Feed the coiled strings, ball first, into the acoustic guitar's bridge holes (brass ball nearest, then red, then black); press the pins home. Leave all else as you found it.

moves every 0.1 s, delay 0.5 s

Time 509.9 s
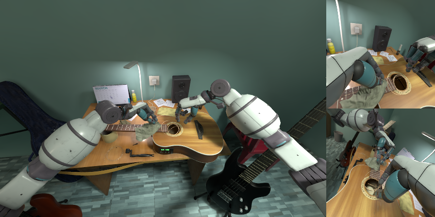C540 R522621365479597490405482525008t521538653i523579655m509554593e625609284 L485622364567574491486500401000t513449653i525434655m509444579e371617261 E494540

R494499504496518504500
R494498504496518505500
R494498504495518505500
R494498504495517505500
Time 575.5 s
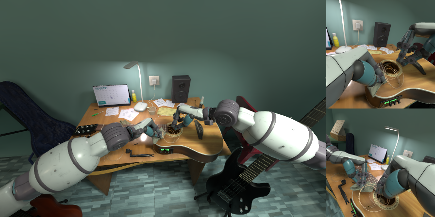C540 R512618352452587496446474580000t520547654i526564655m509554592e647592269 L492632347564576502497506400000t512439650i528449650m509443579e362612254 E494540

R540476507499501501500t501479500i497523500e523465485 L502471504
R541476508498501502500t500480500i497523499m500500502 L504470504500501500500
R540476512497503505500t500489500i498514499 L503471506500502500500
R539476515496504507500i499505500 L504473508501505500500
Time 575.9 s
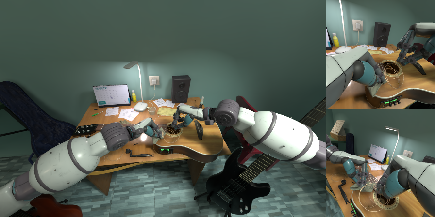C540 R512618352452587496446474580000t520548653i526564655m509554591e647592269 L492632347565576502497505400000t512439650i528449650m509443579e362612254 E494540

R538476516495506509500 L506475511503510501500t509497500i499496502e498478521
R536477516495506509500 L508476512504515502500t508502501i499494503m500500498e498473525
R523485510496504506500 L508476514504517503500t508505502i500491504m500501498
R509495504t501501500 L508478514504518503500t507508502i500488504m500502504
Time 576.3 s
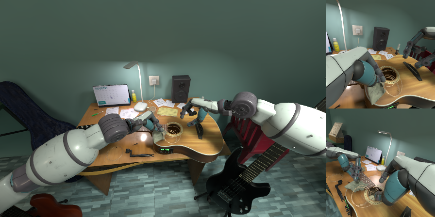C540 R527608355450587495447474581022t521528653i523587655m509554593e655580264 L493621349565576502496506400000t512439650i528449650m509443579e362609259 E494540

L509477515504518502500m500503508
L509477514505518502500t506507502i500488504m500502511
L509477514505518502500t506503502i501491504m500501507
L510477513504518502500t505503501m500500502
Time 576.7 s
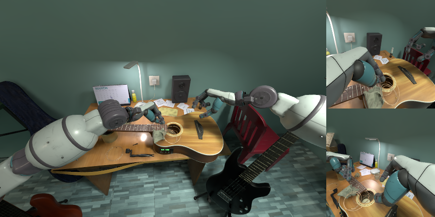C540 R542599361440580494457474586025t521527653i522589655m509554593e661571257 L495611353563578495481509402000t512441650i527447651m509443578e362601267 E494540

L510477514504518502500m500500499
L510477514504518502500t504504501i501493502m500500498
L510477514505518503500
L510479512504517502500i502493503e522485526
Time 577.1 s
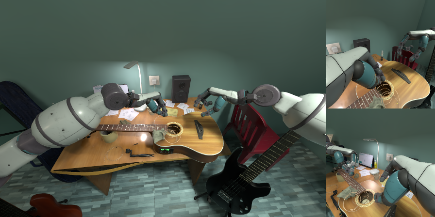C540 R543598361439579494458475587024t522527653i522589655m509554593e662570256 L499602357557581485457514411000t513443650i528445652m509446587e365592277 E494540

L506486507503511501500e514489516
L502495503t503504501
hold
L499500500500500500500
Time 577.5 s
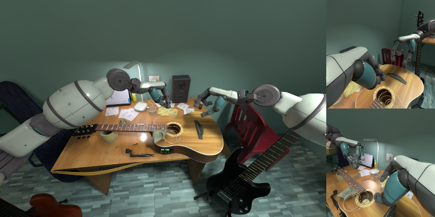C540 R543598361439579494457475587024t522527653i522589655m509554593e661570256 L502593363550583476435517426000t513442649i529444652m509446586e372587288 E494540

hold
Lt502492498i501508497
Rt500499501i500501500m499500501 Lt503484495i502516494m500500498
Rt500490502i501512501m499501513 Lt503481493i500521491m500500496
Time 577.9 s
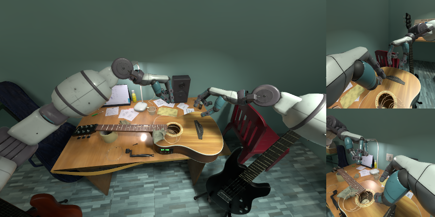C540 R543598361439579494458475587024t522527653i522589655m509554593e661570256 L504588365545585473426518436000t515445650i531438655m509446586e377583294 E494540

Rt500476502i500526501m498512538 Li497515493
Rt500467500i503530500m497547556 Lt501502501i498496501m500500497
Rt500469497i503527497m497572546 Lt504502502i504498501m500500499
Rt500480496i507517497m499563523 Lt505500501m500501500
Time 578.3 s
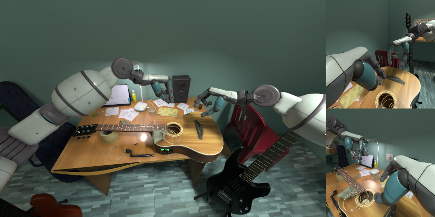C540 R543598361439579494458475587024t522527653i522589655m509554593e661570256 L504588365545585473426518436000t516444650i533440654m509446586e378583295 E494540

Lt505488495i503512493m500501500
Rt500496499m501512499 Lt502505502i501493503
Rm500504500 Lt503489495i502512494m500500501
Rm500502500 Lt504492497i507504499m500500497
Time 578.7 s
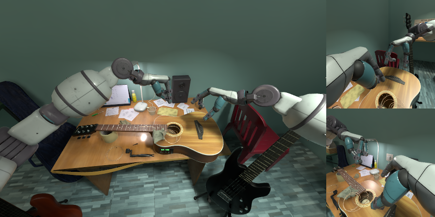C540 R543598362439579494458475587063t521506655i523613657m507566631e661570256 L504588365545585473426518436000t512439647i527447651m509445583e378583295 E494540

Lt502506502i505492503
Lt502509504i505487505m500500498
Lt501510504m500501503
Lt502506502i499493502m500501505
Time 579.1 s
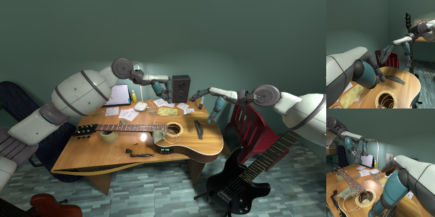C540 R543598362439579494458475587119t521486652i530630653m506628654e661570256 L504588365545585473426518436000t512439648i527448650m508445583e378583295 E494540

Lt502510503i497489503m500500509
Lt503526505i498470504m499498530
Lt503548504i501449502m498473558
Lt503553499i501451498m497433561
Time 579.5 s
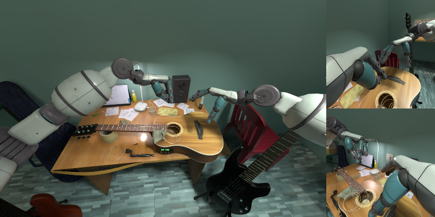C540 R543598362439579494458475587119t521486652i530630653m506630654e661570256 L504588365545585473426518436000t514444650i533439654m508445581e378583295 E494540

Lt503537497i500468496m499435539
Lt502524495i499483496m500457512
Li499489497m500480500
Lm500488500
